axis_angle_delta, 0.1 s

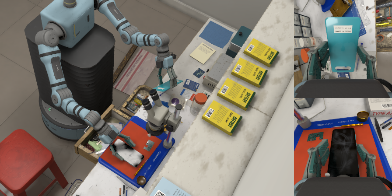R 639 -392 36, 82 3 -57, -5 -99 -12, 75. L 619 18 120, 47 -35 -81, -84 10 -53, 75. Camera 1025 -1138 1739, -23 52 -83, 85 52 10

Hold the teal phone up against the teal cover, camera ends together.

right position: 0.0 0.0 0.0; gripper: 6.8
left position: 0.0 0.0 0.0; gripper: 6.6
